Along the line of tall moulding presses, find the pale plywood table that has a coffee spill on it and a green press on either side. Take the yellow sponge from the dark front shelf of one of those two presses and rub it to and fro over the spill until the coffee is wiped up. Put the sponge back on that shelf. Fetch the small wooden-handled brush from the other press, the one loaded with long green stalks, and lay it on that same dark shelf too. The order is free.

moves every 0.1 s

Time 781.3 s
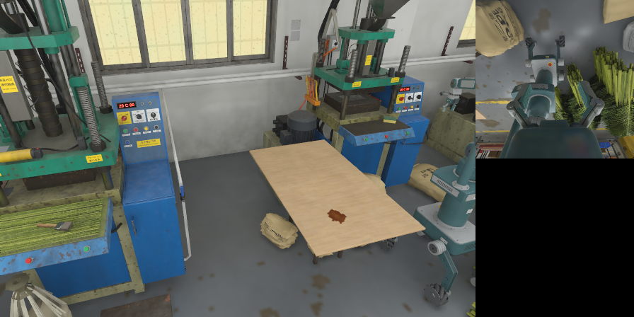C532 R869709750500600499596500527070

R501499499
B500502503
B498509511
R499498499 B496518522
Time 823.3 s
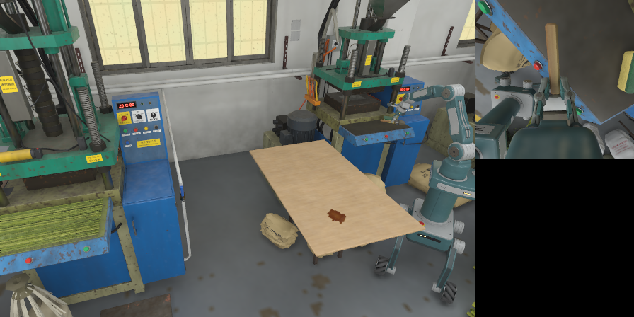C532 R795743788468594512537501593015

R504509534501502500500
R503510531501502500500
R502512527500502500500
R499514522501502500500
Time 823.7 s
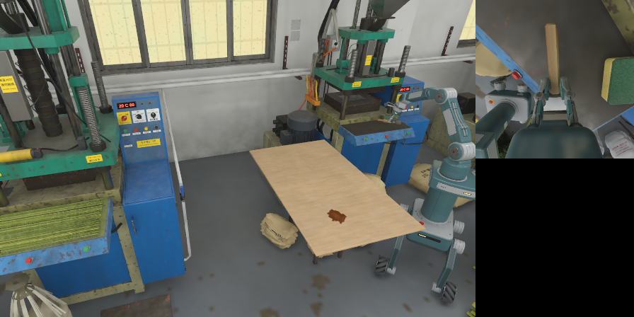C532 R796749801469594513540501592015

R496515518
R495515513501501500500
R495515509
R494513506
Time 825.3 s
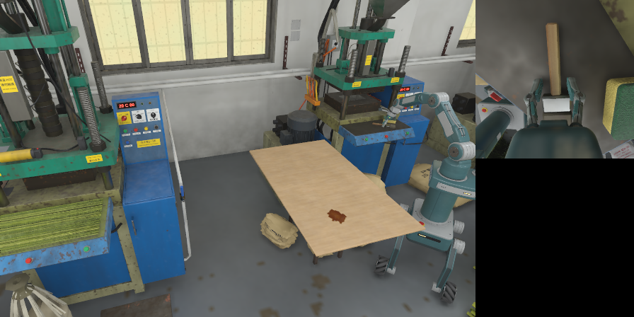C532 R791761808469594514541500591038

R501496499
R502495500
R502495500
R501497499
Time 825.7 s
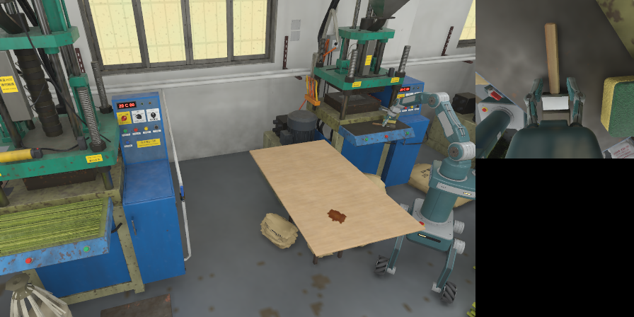C532 R792760809469594514541500591038

hold
hold
R504490497500500500503
R508482495500500500506
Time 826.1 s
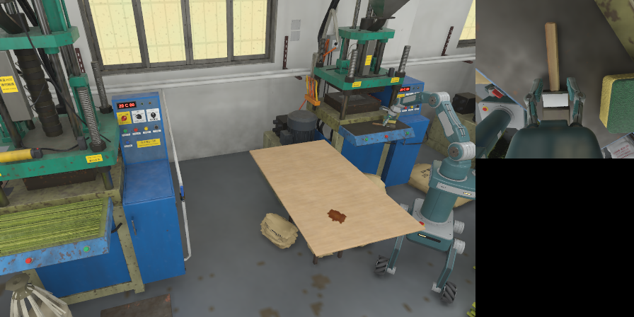C532 R793758808469594514541500591041

R511476495
R515474497500500500506
R522475502
R528478508500500500508
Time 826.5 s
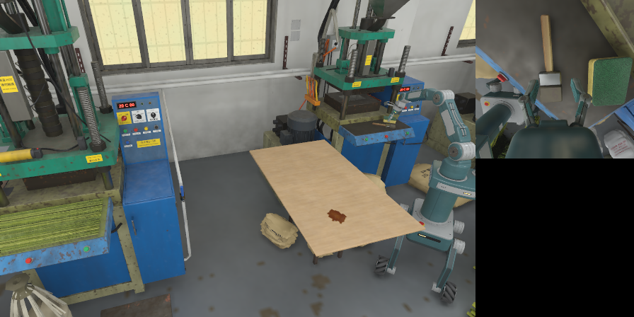C532 R801748808469594514541500591052

R531487515
R532495521500500500507
R530500521
R526500519500499500505
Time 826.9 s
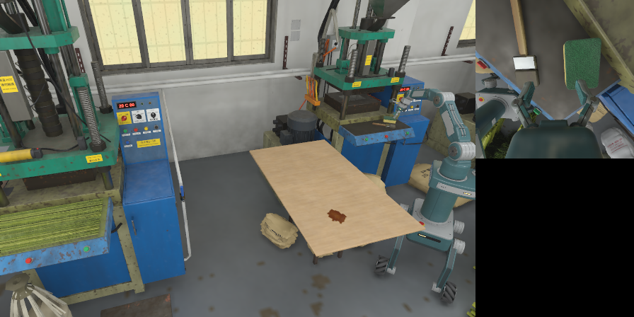C532 R814747817469594514541500591064

R522500517
R520500514501500500503
R516500511
R513499509
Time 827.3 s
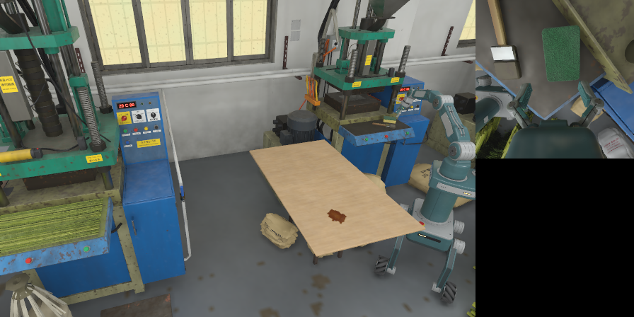C532 R822747824469594514540500592070

R507499505500500500500
R502498501
hold
hold
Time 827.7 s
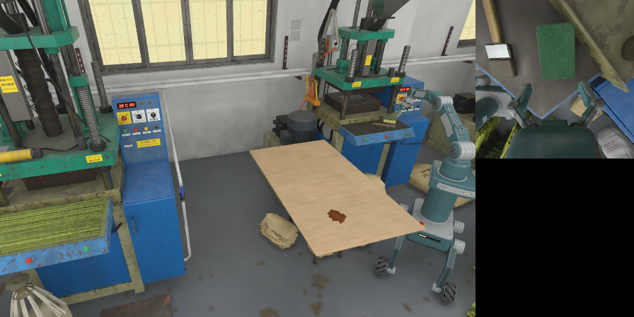C532 R823747825469594514540500592070

R493502503
R486507507500499500500
R483510509500498500500
R483510509500498500500
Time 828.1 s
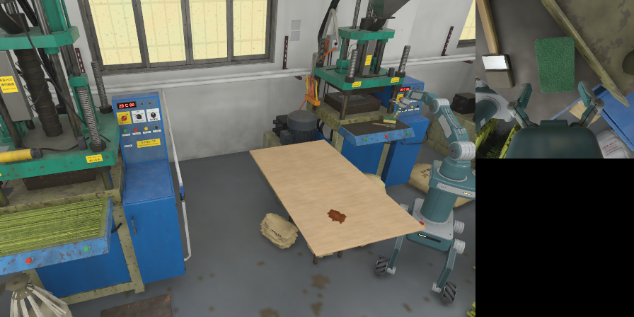C532 R818750828468594513539500592070

R485511507
R489512505501499500500
R494512503
R496512501
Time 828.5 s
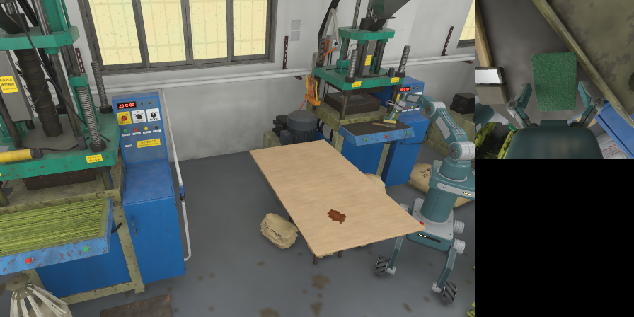C532 R813757831468594513537500593070

R498510500
R499508499
R499503499
hold
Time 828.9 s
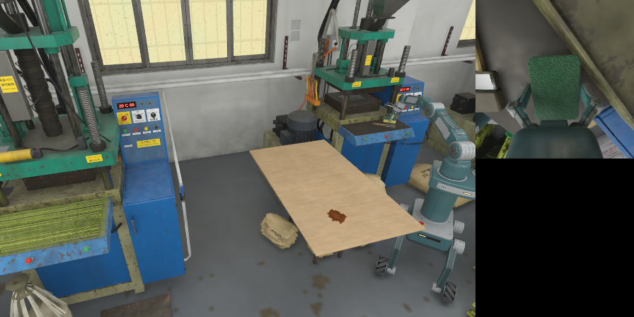C532 R812760831468594513537500593070

hold
R501498498500500500482
hold
hold
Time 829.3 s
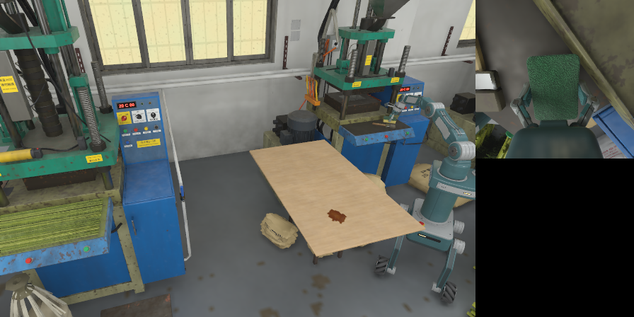C532 R812760831468594513537500593058

R500498499
hold
hold
hold
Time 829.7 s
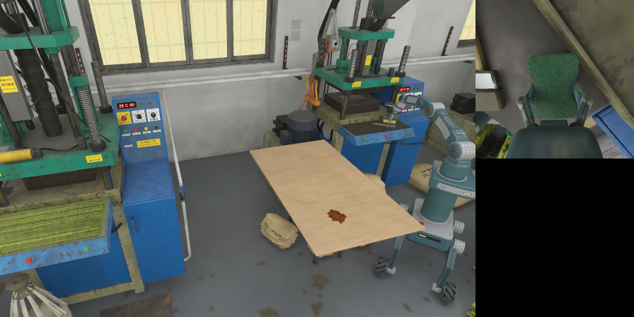C532 R813760831468594513537500593053

hold
R501491498
R502482496
R503475494
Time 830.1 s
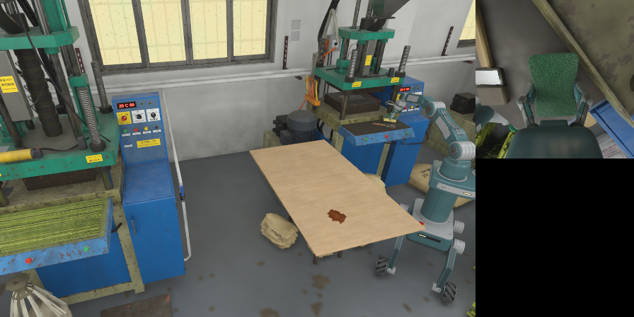C532 R813755830468594513537500593053

R503472490
R501471486
R500476485
R500485489
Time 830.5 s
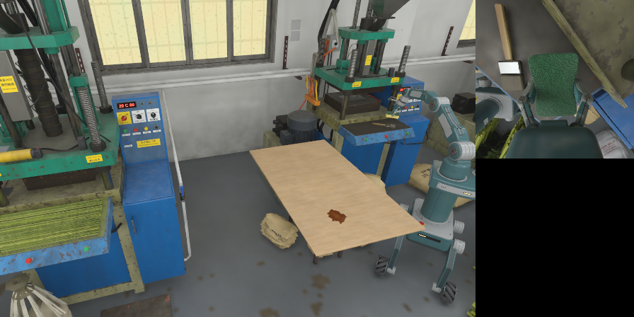C532 R813746826468594513537500593053

hold
hold
hold
hold
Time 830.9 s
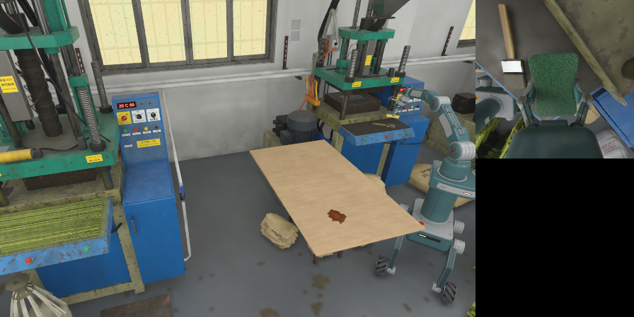C532 R813745825468594513537500593053

B501500500
B507500500
B520499500
B534498500
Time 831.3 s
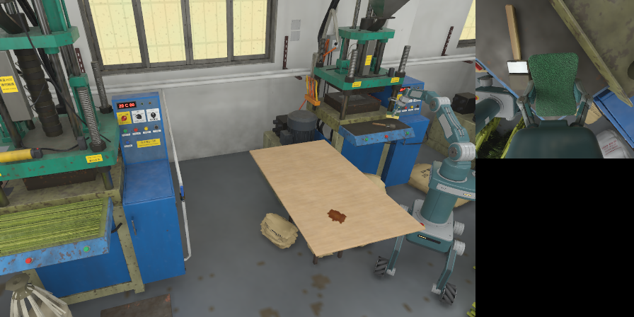C532 R811745820468594513537500593053

B546497500
B555497501
B560497501
B561497500
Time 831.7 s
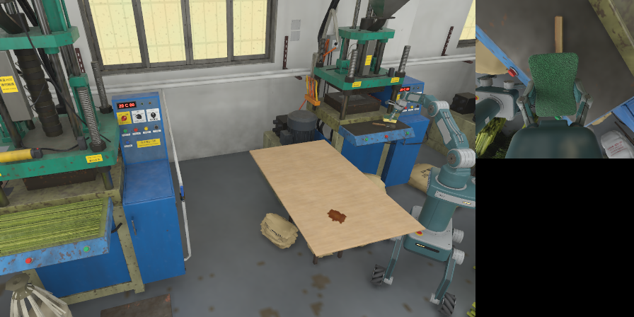C532 R796745800468594513537500593053

B558497500
B553497501
B545497501
B533498500
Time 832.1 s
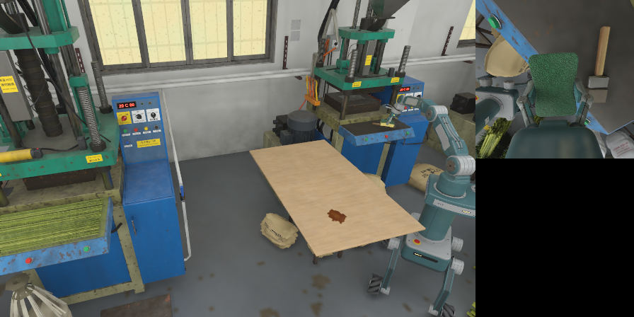C532 R783745782468594513537500593053

B519499500
hold
hold
hold
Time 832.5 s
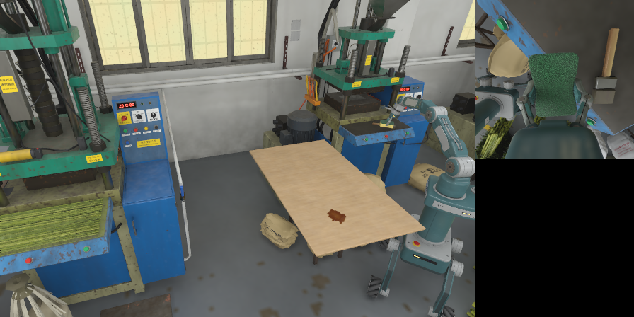C532 R782745780468594513537500593053

hold
hold
R494498491
R487498482500499500500
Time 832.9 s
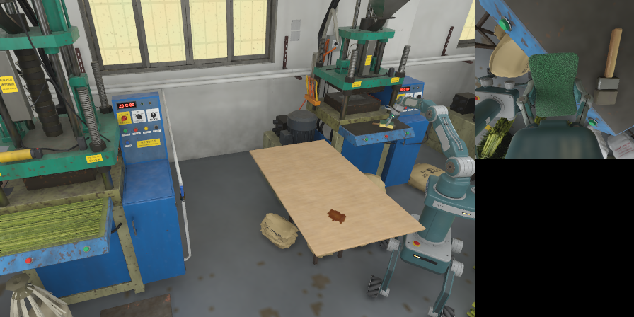C532 R780745778468594513537500593053

R481497476500498500500
R478498472500497500500
R473498466500497500500
R469497461500497500500
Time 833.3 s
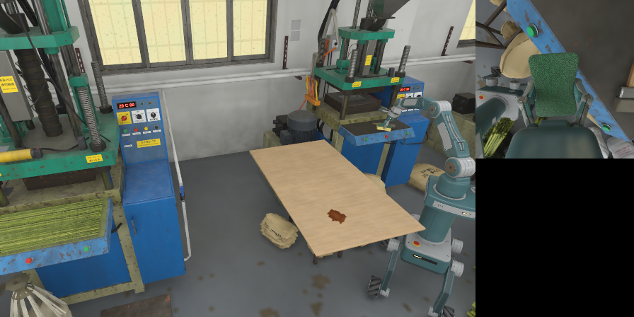C532 R769745765468594511533500594053

R467497458500497500500
R465497456500497500500
R464497455500496500500
R464497455500496500500
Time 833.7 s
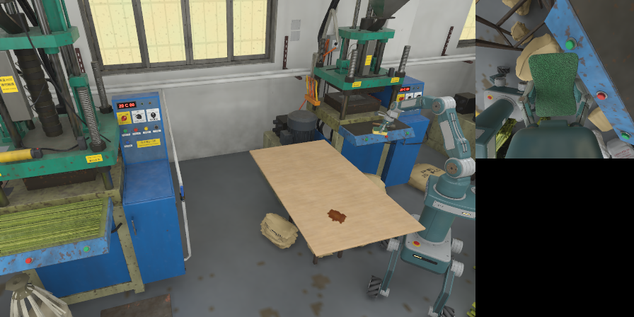C532 R754744746467594510528499596053

R464497454500497500500
R464497454499497500500
R464497455499496500500
R464498456500496500500
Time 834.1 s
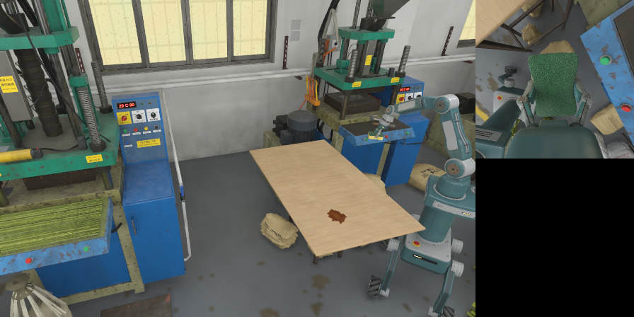C532 R738744726467594508523500597053

R464498455500496501500
R464498455500496501500
R463498456500497500500
R463499456500497500500
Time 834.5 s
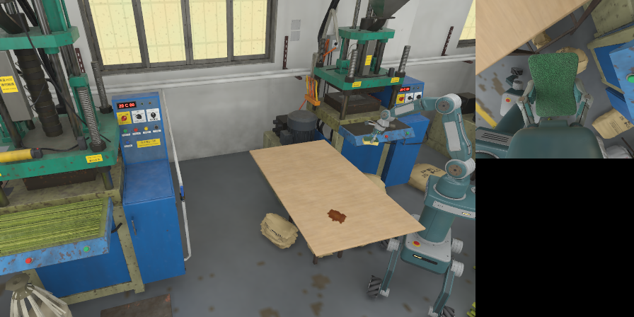C532 R722744707467594507518499598053

R463500456499496500500
R463501456499496501500
R462502457500497501500
R462502457500497501500
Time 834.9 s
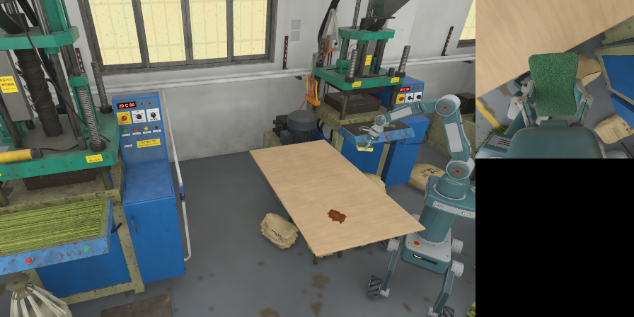C532 R708745690466594505514499599053

R463503457500496500500
R462504458499496500500
R462505458499497501500
R462505458500497501500
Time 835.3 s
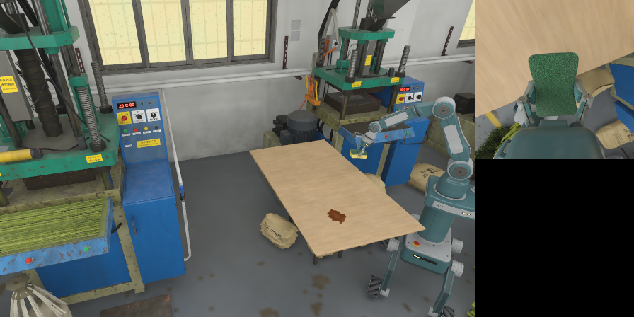C532 R691748672466594503509500600053

R461506459500497501500
R461506459500497500500
R461507460500497500500
R461508460499497501500
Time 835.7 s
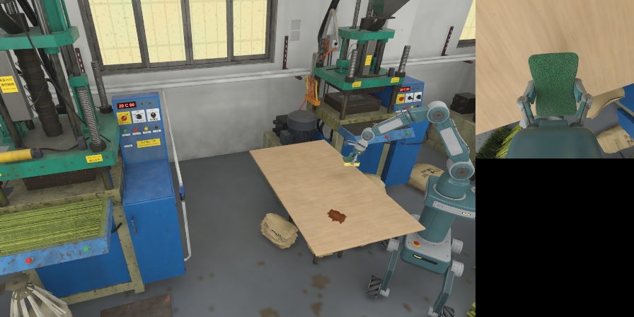C532 R674751654467594502504499600053

R461509460499497501500
R462509460500496501500
R463509459500496501500
R463510459500497500500
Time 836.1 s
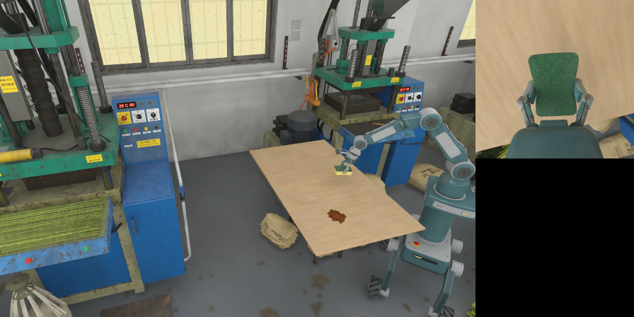C532 R655757634466594500499499600053

R464511458500497500500
R466512458499496501500
R467512457499496501500
R468513457500497501500
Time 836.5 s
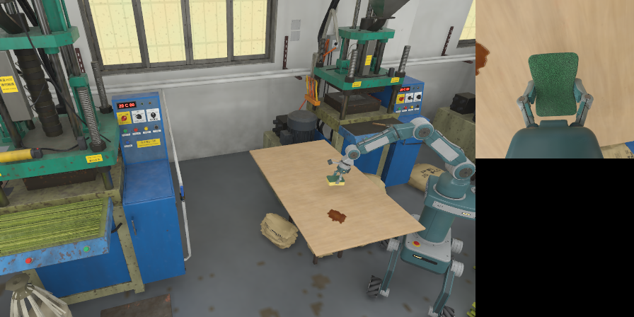C532 R641762618466594498494500600053

R472513457500497501500
R475513459500496501500
R479512463500496500500
R483511466499497500500
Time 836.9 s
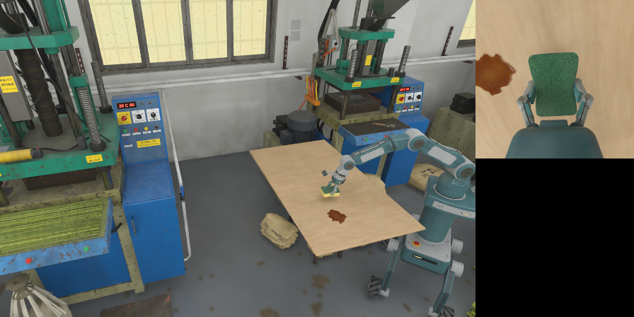C532 R629769598467594497488499599053

R487509470499498501500
R489508474500498501500
R492507479500498500500
R495505484500498500500
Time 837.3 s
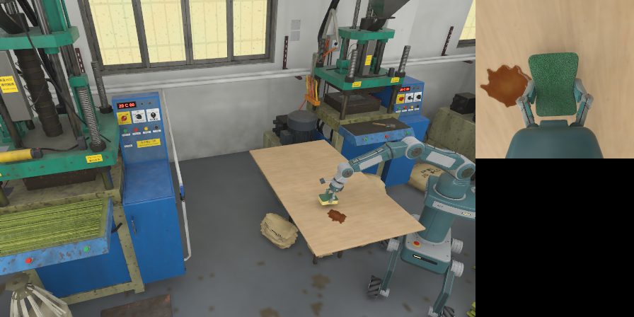C532 R624773588467594496486500599053

R498502491
hold
hold
hold
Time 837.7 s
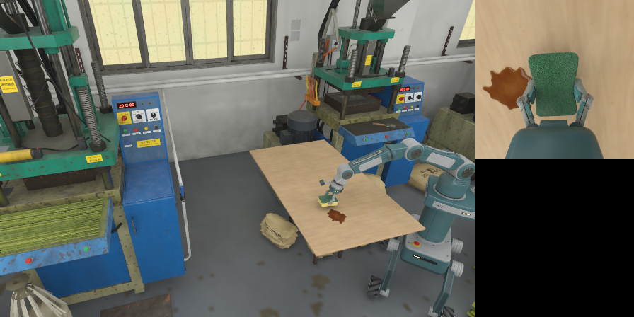C532 R623774585467594495485499599053

hold
hold
R502498502
R502498503
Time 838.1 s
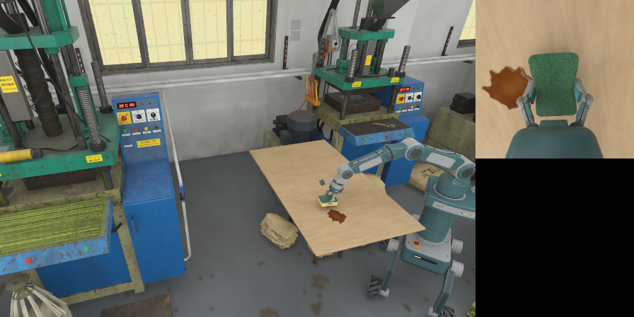C532 R623774586467594495485500599053

hold
hold
R502498500
R502503497
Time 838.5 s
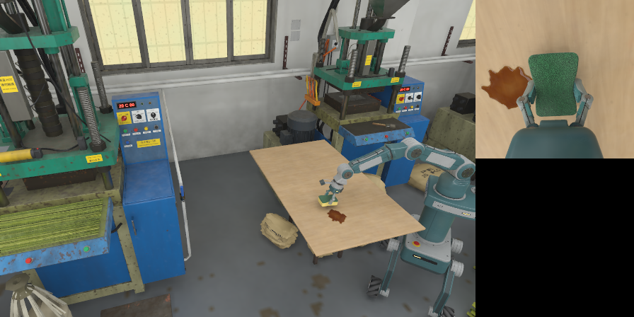C532 R624774586467594495485500599053

R502509493
R502512490
R502510487
R502506485
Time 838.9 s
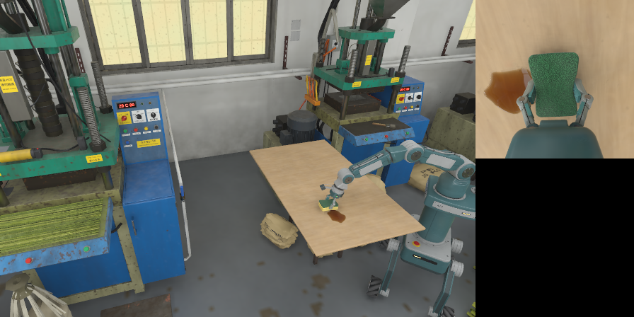C532 R624779582467594495485499599053

R503503483
R504502477
R505501471
R506500465
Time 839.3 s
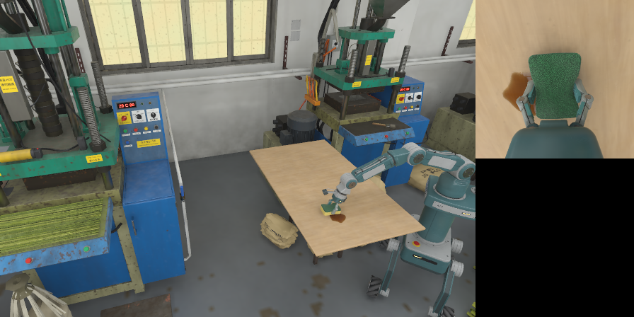C532 R625780571466594496485499599053

R508500460
R508500459
R508500460499500500500
R507500463
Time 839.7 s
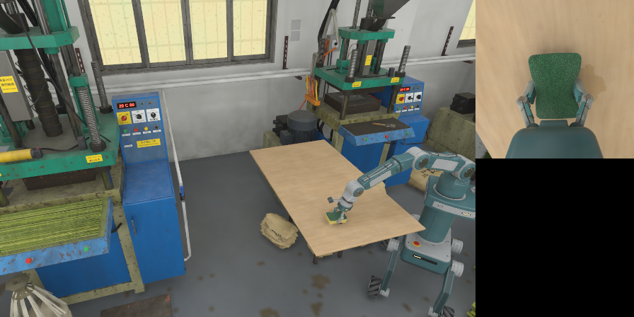C532 R628780556466594495485499599053

R506500472
R503500498
R501500526
R499499544
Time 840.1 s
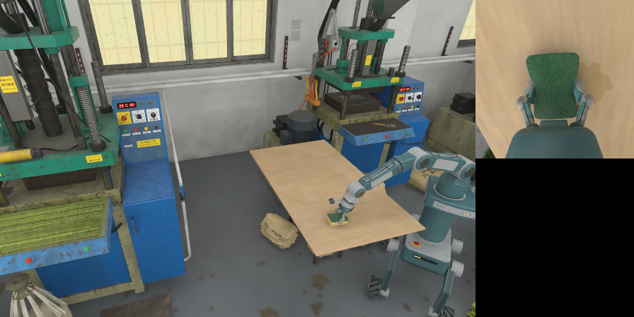C532 R628780556466594495485500599053

R498499551
R499500549
R500499539
R506499509
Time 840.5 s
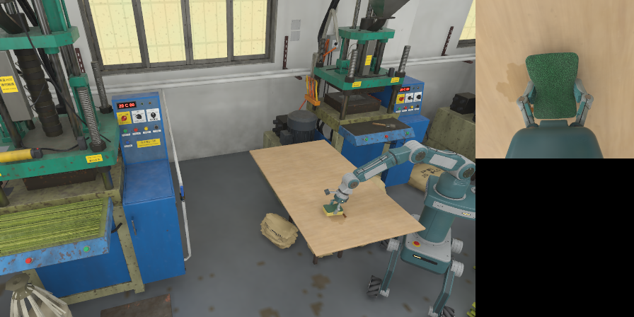C532 R628780573466594494485500599053

R512499479
R516500459
R518500452
R517499454
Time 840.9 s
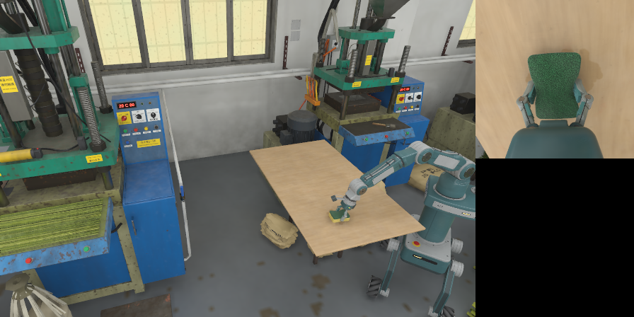C532 R634780556466594495485500599053

R515499464
R509499493
R503499523
R499499543
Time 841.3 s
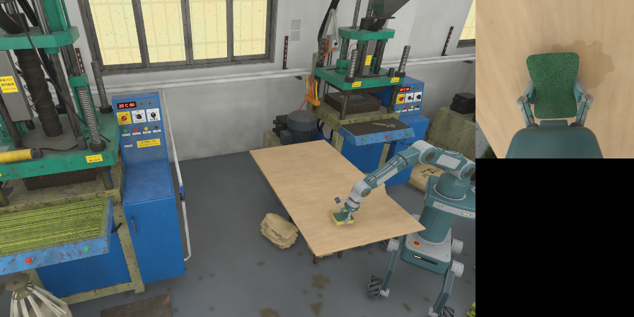C532 R636780557466594495485500599053

R499500550500500500500
R499499548
R499499538
R502499509
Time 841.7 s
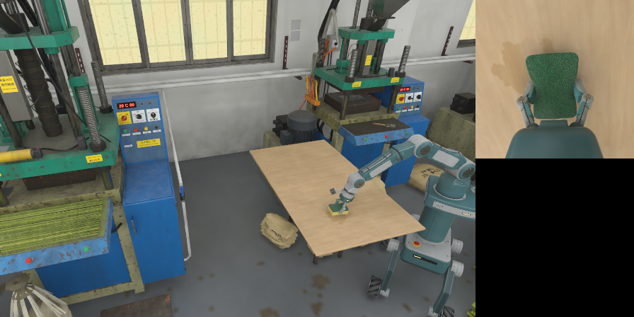C532 R635780573466594495485500599053

R505499478
R508499458
R509499450
R508499452
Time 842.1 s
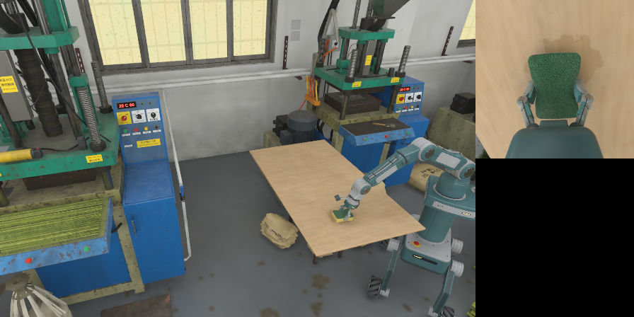C532 R638780560466594495485500599053

R507500462
R503500488
R498499514
R494499531
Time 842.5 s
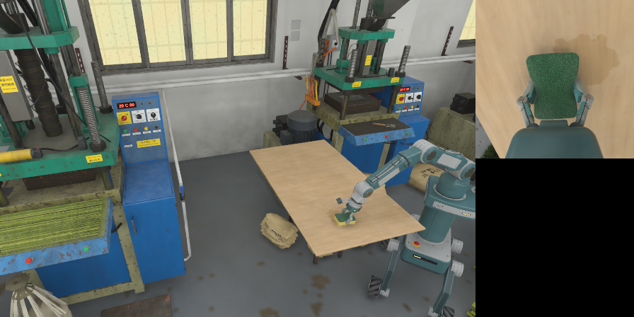C532 R638780555466594495485500599053

R493499539
R493499543
R492499545
R492500545
